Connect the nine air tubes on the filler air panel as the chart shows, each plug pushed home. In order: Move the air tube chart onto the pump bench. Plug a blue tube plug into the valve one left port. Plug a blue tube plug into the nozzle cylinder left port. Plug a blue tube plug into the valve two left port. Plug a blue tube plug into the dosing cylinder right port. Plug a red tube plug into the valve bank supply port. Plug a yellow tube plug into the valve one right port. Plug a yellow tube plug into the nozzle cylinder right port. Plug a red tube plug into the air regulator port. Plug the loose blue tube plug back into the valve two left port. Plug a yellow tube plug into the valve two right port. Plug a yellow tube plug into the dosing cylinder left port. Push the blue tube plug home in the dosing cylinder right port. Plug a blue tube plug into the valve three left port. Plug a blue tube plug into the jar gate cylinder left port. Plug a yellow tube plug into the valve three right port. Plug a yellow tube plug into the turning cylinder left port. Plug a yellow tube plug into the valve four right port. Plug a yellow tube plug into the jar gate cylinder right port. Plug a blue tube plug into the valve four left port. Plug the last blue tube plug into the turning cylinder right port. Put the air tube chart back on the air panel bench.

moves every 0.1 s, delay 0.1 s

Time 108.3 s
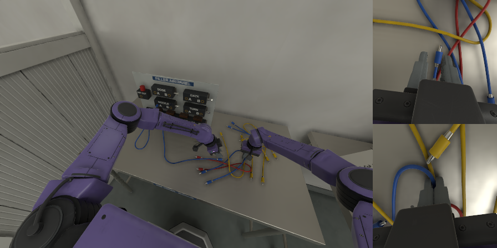C546 R591670349501600503593500463006e607577275 L552658347552585499497500400025e451572331 E520546

hold
hold
hold
L501508500500500500496
L502514499
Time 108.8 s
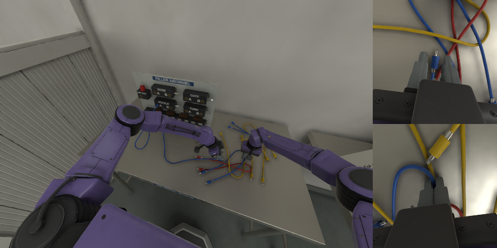C546 R591670349501600503593500463006e607577276 L554661346553585497494500400025e453574331 E520546

L503518501500500499500
L503517504
L501513509
L499509511
L497508509
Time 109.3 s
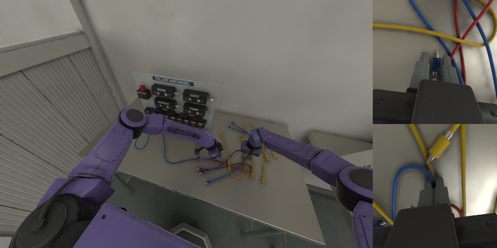C546 R591670349501600503593500463006e607577275 L555666347553584497494500400021e455578331 E520546

L495509505
L495508502
hold
hold
L500502501
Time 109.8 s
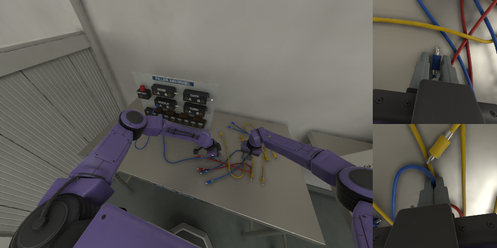C546 R591670349501600503593500463006e607577275 L553668348554584497494500400021e454580331 E520546

hold
hold
hold
L499500500500497500500e496499500
L498500499499495499500e498497501
hold
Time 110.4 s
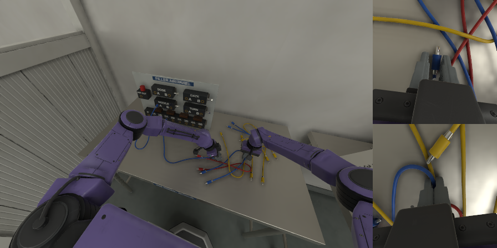C546 R591670349501600503593500463006e607577275 L553669348554584498495500400021e454580331 E520546

L499501500
hold
hold
hold
hold
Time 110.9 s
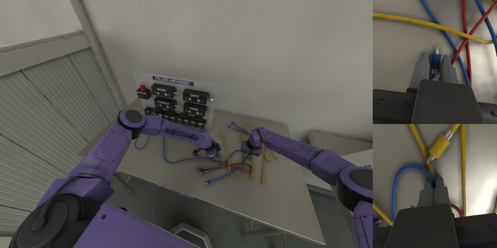C546 R591670349501600503593500463006e607576275 L553668348554584499499500400021e453579331 E520546

hold
L500501501500500500479
hold
hold
hold
L499500501
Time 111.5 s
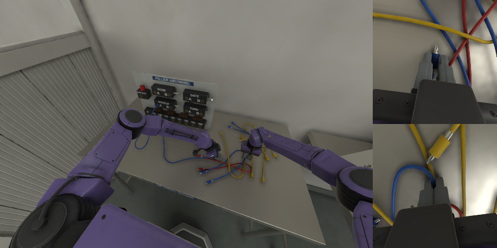C546 R591670349501600503593500463006e607576275 L552668348555584499499500400013e453579331 E520546

L494495504
L486488507500499500500
L474477513500497500500
L463468519500495500500e460476500
L454459523500490500500e452467497
L449453527499484501500e449461493
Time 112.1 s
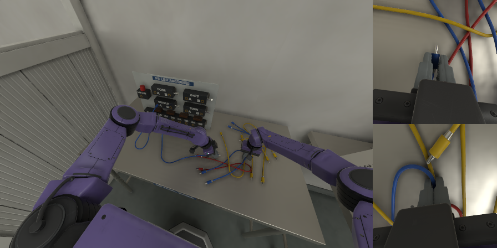C546 R591670349501600503593500463006e607576276 L546663350555584501501500400013e447574331 E520546

L446449529499479501500e451456489
L446446531499475501500e452454484
L445446531499473501500e453457480
L445446531499472501500e455461477
L444446531499471501500e456466474
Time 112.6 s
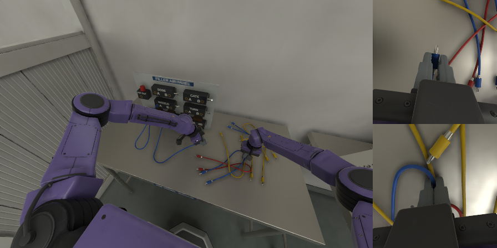C546 R591671349501600503593500463006e607577276 L527644361553584514526500403013e428559327 E520546

L444446532499471501500
L444446532499471501500
L443445532500471501500
L443445531500471501500e467482471
L443445531499471501500e469486472
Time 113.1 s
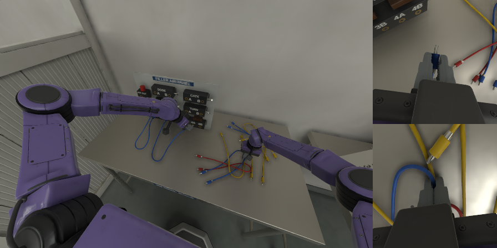C546 R591671349501600503593500463006e607577276 L506624372544584532559500419013e413548317 E520546

L443445531499471501500
L442445532499471501500
L442446532499471501500
L445450534499472501500
L455465544499474500500e504489497
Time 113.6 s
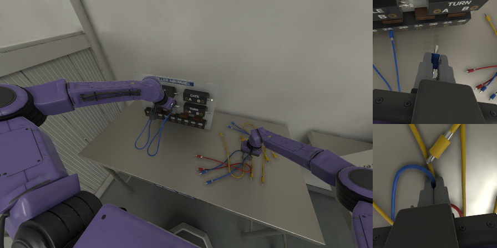C546 R591671349501600503593500463006e607577276 L484603382529584545584500446013e403543307 E520546

L469484553500479501500e518492510
L487507557500486501500
L500523553
L507528542
L508526530
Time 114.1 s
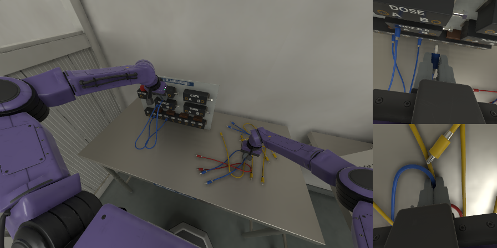C546 R591670349501600503593500463006e607577275 L473597400517585550595500468013e409540310 E520546

L506517518
L503510510
hold
hold
hold
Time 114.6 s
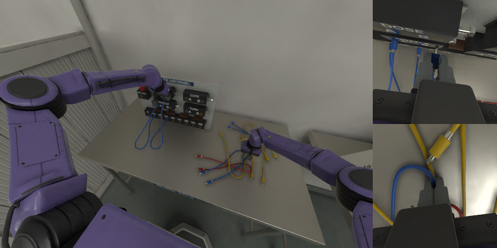C546 R591670349501600503593500463006e607577275 L474603407516585551595500469013e414542315 E520546

hold
hold
hold
L501501502
hold
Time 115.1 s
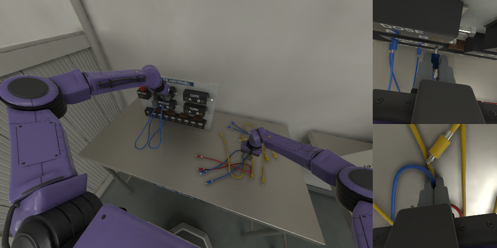C546 R591670349501600503593500463006e607577275 L474603407516585551595500469013e414542315 E520546

hold
hold
L501500504
L501499506501500499500
L502499509
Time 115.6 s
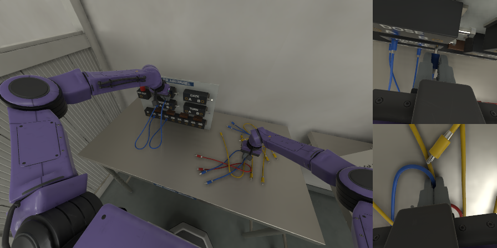C546 R591670349501600503593500463006e607577275 L475603407516585551595500469013e415542315 E520546

L502500510
L503500511
L504501512
L504501513
L504501514
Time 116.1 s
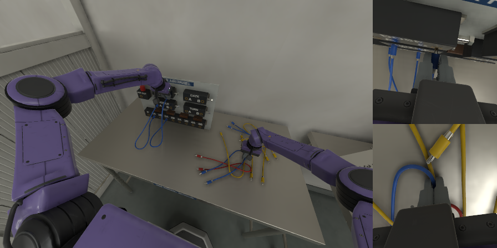C546 R591670349501600503593500463006e607577276 L475603411517584551595500469013e416542317 E520546

L505501516
L505501516
L505501517
R501503502 L505501515
hold
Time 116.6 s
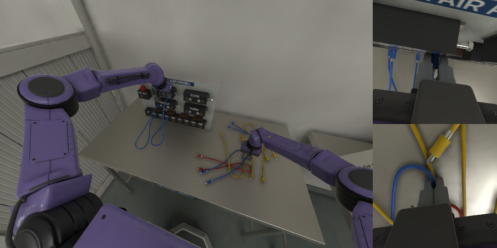C546 R592670350502600504593500463006e607577277 L476603414517585550595499469013e420543320 E520546

L504501514
L503501509
L501501504e492500497
R502504504 L501501503
hold
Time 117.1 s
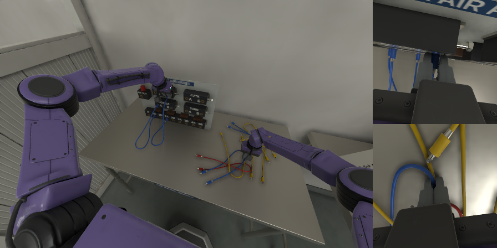C546 R592671349501600503593500463006e608577276 L476603413516585550595500469013e420543319 E520546

L502501503
R501503503 L501501503
hold
hold
L501501502500500500500
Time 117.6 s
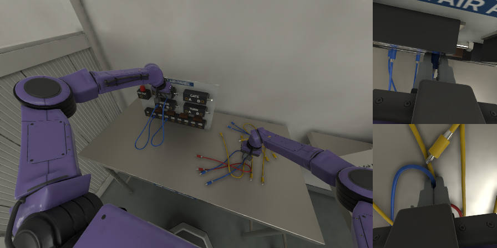C546 R591671349501600503593500463006e607577276 L476603413517584551595500469013e418544318 E520546

hold
hold
hold
L501501502500500500512
hold
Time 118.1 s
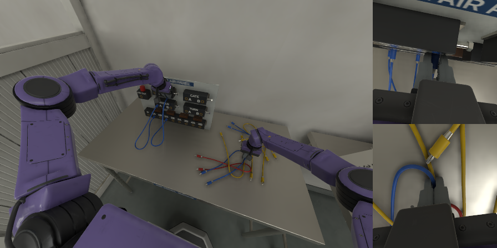C546 R591671349501600503593500463006e607577276 L476603412517584551595500469014e418543318 E520546

hold
L498495497
L496486489
L492475478
L489468466
L486462456
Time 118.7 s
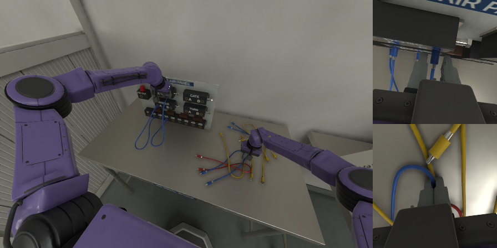C546 R591671349501600503593500463006e607577275 L475600410517584551595500469025e416542315 E520546

L484460448e460492465
L483460447e460497464
R501503502 L485463450e465502468
L488469459e472506475
L492476469e479510484
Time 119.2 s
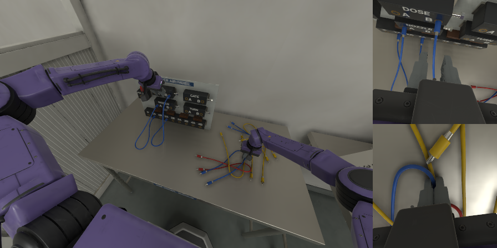C546 R591671349501600503593500463006e607577276 L469585392517584552595500469025e402539303 E520546

L495484481e486510492
hold
L499497497
hold
hold
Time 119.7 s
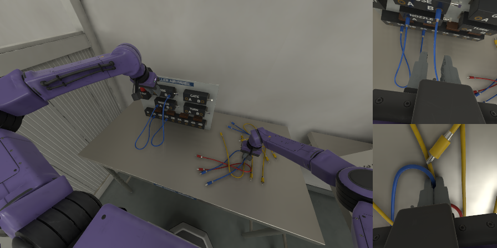C546 R591671349501600503593500463006e607577275 L467579383517584552595500469025e396542299 E520546

hold
L501501501
L505502499499502499500
L515505496498506497500
L528509491496511494500e504497502
L543513485494516491500e507494504
L556515478493521487500e510492505
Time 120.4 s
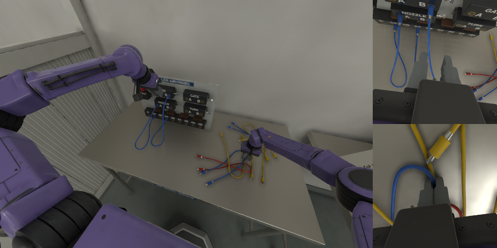C546 R591671349501600503593500463006e607577275 L471580382523585548593496463025e397542299 E520546

L568514472492525482500e511492507
L576512468493527477500e513492508
L582507467494526472500e515492510
L584502469497523469500e517492511
L582497476500517467500e520492513
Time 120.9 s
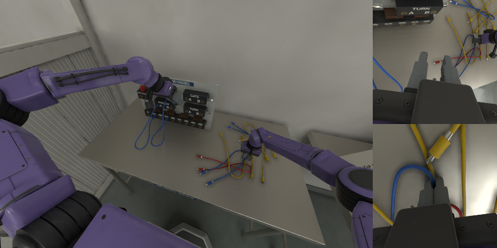C546 R591671349501600503593500463006e607577275 L497585371556578528573471438025e401538302 E520546

L575495487503510467500e522493514
L564496500506501468500e523494514
L550502515508492473500e524495515
L534512528510483480500e525496515
L517526538510475490500e526497516
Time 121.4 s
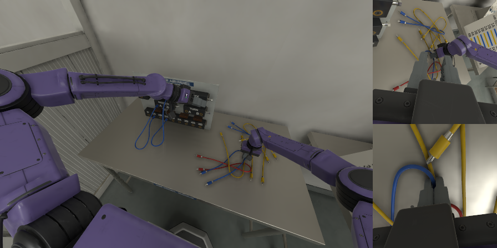C546 R591671349501600503593500463006e607577275 L523583367584548526551449430025e410535307 E520546

L499541542509469500500e526498515
L482555541507467510500e526499514
L467565534505467519500e525500513
L455571525502469526500e524500512
L449572513498472530500e523500510
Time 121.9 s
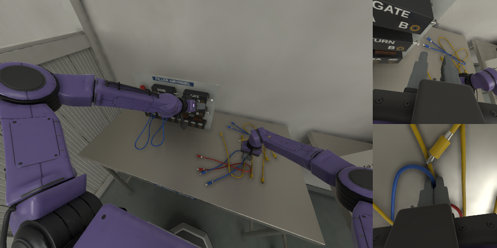C546 R591671349501600503593500463006e607577275 L521599381566546559575459449025e419534313 E520546

L447569503495476532500e522500509
L448561495493480531500e520500508
L453551490492484528500e517500506
L461539488492488523500e514500505
L471528489493492517500e510500503
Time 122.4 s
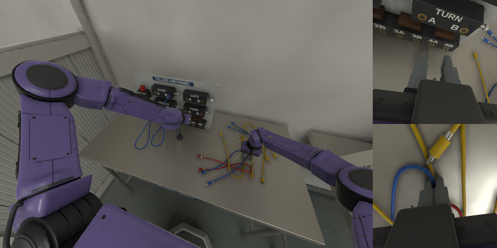C546 R591671349501600503593500463006e607577275 L502622382526568569596489474025e427535316 E520546

L482517493496495511500e507500502
hold
L498504500
hold
L500501501
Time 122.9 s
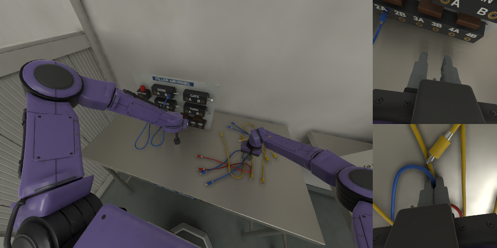C546 R591671349501600503593500463006e607577275 L497627379514573567598500480025e429535317 E520546

L500501501
hold
L502502500499497500500
L505505497499492500500
L509509493498485500500
L514513488497477500500
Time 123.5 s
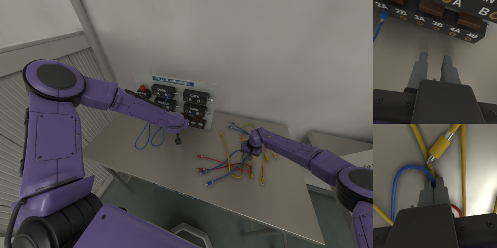C546 R592671349501600503593500463006e607577275 L497628379511574567599500484025e430535317 E520546

L519517483496469500500
L522520479495463500500
L525522476495460500500
L526523474494458499500
L527523472495458498500
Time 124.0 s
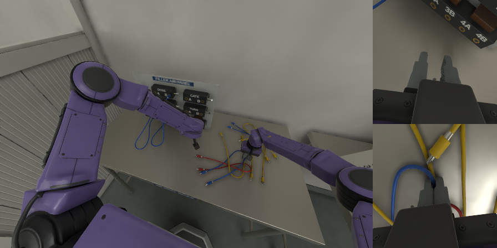C546 R591671349501600503593500463006e607577275 L504634372484577562597500526025e449537321 E520546

L528523471495458497500
L529523470495458497500
L529523470495458497500
L530524470496457496500
L530524471497458496500
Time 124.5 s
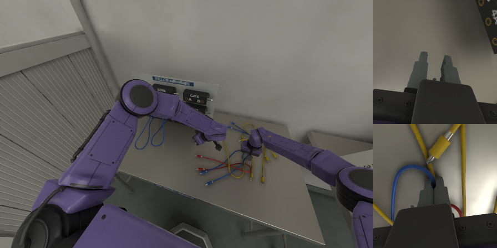C546 R591671349501600503593500463006e607577275 L514643361458581540569500573025e470547322 E520546

L528530473497461496500
L524539477498467496500
L518543483498476497500
L510540490499486498500
L505530496
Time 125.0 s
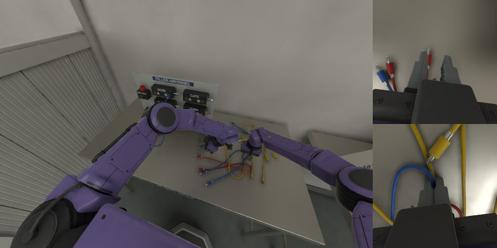C546 R591671349501600503593500463006e607577275 L523655352449584516530500596025e483563321 E520546

L502518499500498499500
hold
hold
hold
L499502501500500500500
L498505500500500501500
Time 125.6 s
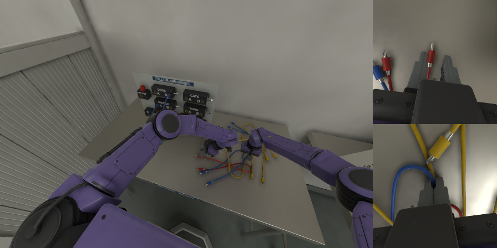C546 R591671349501600503593500463006e607577275 L524661351449585514526500596025e485570320 E520546

L496510498501500503500
L496515498
L497517498501500503500
L498517499
L499516499
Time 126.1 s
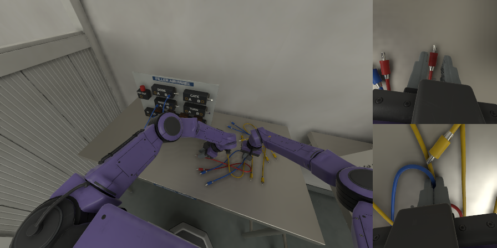C546 R591671349501600503593500463006e607577275 L523665350447583515526500597025e486572320 E520546

L500512500
hold
hold
hold
hold
L501501501500500500475
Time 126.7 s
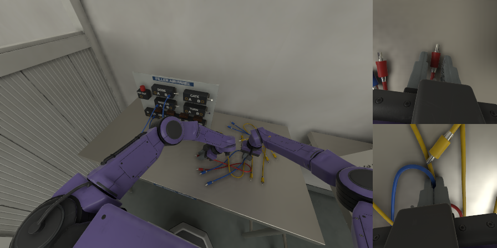C546 R591671349501600503593500463006e607577275 L522669350446583515526500597025e487575319 E520546

hold
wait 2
L501499501
L500492501
L497482501
L489468500500502502500
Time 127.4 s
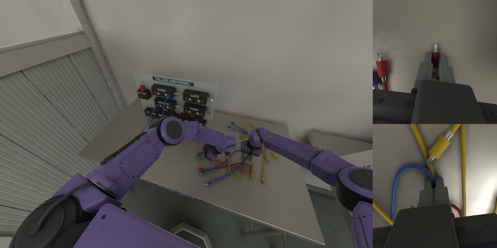C546 R591671349501600503593500463006e607577275 L523668350446583515526500596013e487575319 E520546

L479458499500503503500
L464455498500505506500
L452457496500507507500
L443462495501508509500
L439465495501509510500
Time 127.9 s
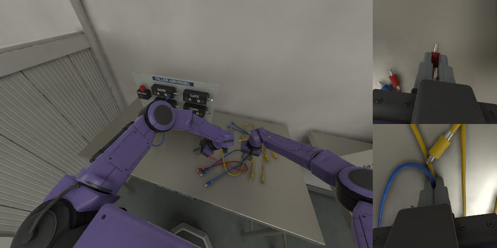C546 R591671349501600503593500463006e607577275 L514654349444581518531500595013e480561322 E520546

L437467495501509510500
L436467495501509510500
L436468495502509510500
L436468495502509510500
L436468495503509510500
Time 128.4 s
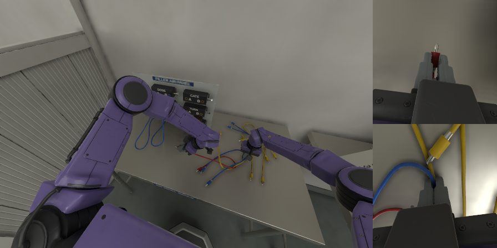C546 R591671349501600503593500463006e607577275 L491641347438574527542502591013e465544322 E520546

L437468496503509510500
L437470500502511510500
L437473506501513509500
L439478517500516509500
L441483528498518508500
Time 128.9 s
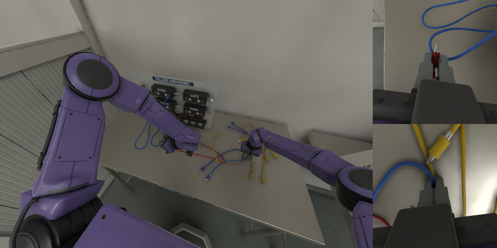C546 R591671349501600503593500463006e607577276 L468630346435565538554505584013e450530316 E520546

L445489538497521508500
L448494545496523508500
L451497549496524508500
L452498551496524508500
L453498552496524508500
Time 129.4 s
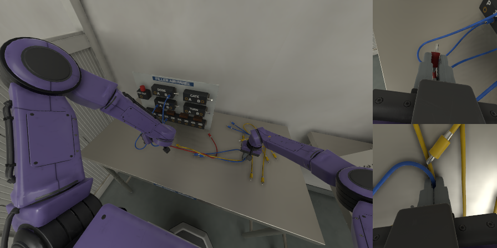C546 R591671349501600503593500463006e607577275 L447625359441561553573514567013e436523309 E520546

L453498552496525508500
L453498552496525508500
L453498552497525508500
L454498552498525508500
L455497553498525508500e465512492
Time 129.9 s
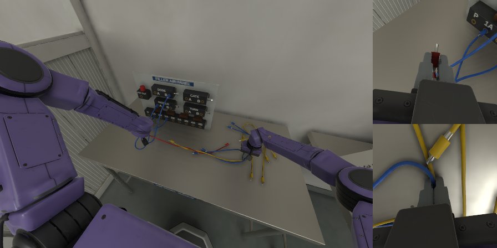C546 R591671349501600503593500463006e607577275 L429624377454559566588524540013e424523305 E520546

L455498552499525509500
L455498552499525509500
L456500553499526508500
L460504552497526505500
L478515544492523498500
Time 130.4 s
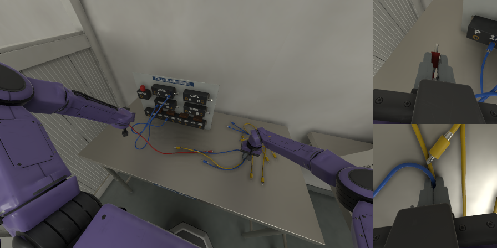C546 R591671349501600503593500463006e607577275 L412624396471557577593535510013e412529303 E520546

L500527533485520490500
L525537520478516483500
L544542511473513479500
L554547512473511479500
L555551518475509482500
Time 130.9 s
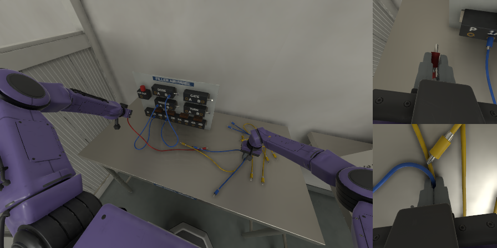C546 R592671349501600503593500463006e608577275 L411633408497572569595523480013e413536310 E520546

L546552528482506487500
L534549534
L523541533
L515531527
L508520517
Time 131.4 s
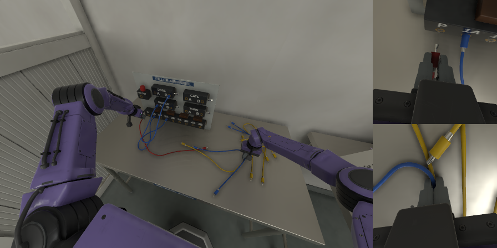C546 R591671349501600503593500463006e607577275 L426651417515585550595501470013e431552325 E520546

hold
hold
L500501502500500500500
L501501502
hold
